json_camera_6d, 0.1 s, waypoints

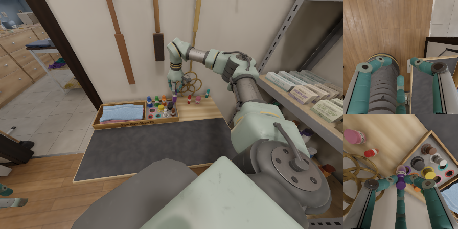R 21 -146 711, -1 65 76, -95 22 -20, 17, tips 0 -16 146, 14 8 147, -15 8 146. L -458 248 315, -11 58 81, -58 -70 42, 48, tips 0 32 147, 27 -16 147, -28 -16 147. Base. Head -36 46. Camera 545, 0 -69 -72
{"right": {"position": [0.021, -0.146, 0.711], "rotation": [0.298, 0.730, -0.615, -0.955, 0.223, -0.198], "gripper": 0.017, "thumb": [0.000, -0.016, 0.146], "index": [0.014, 0.008, 0.147], "middle": [-0.015, 0.008, 0.146]}, "left": {"position": [-0.458, 0.248, 0.315], "rotation": [-0.808, 0.420, -0.414, -0.579, -0.698, 0.422], "gripper": 0.048, "thumb": [0.000, 0.032, 0.147], "index": [0.027, -0.016, 0.147], "middle": [-0.028, -0.016, 0.147]}, "base": [0.000, 0.000, 0.000], "head": [-0.621, 0.800]}

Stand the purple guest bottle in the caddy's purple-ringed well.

{"right": {"position": [0.003, -0.146, 0.713], "rotation": [0.298, 0.731, -0.613, -0.954, 0.222, -0.199], "gripper": 0.002, "thumb": [0.000, -0.010, 0.144], "index": [0.006, 0.003, 0.143], "middle": [-0.008, 0.005, 0.143]}, "left": {"position": [-0.458, 0.248, 0.315], "rotation": [-0.807, 0.420, -0.415, -0.579, -0.698, 0.421], "gripper": 0.048, "thumb": [0.000, 0.032, 0.147], "index": [0.027, -0.016, 0.147], "middle": [-0.027, -0.015, 0.147]}, "base": [0.000, 0.000, 0.001], "head": [-0.615, 0.800]}
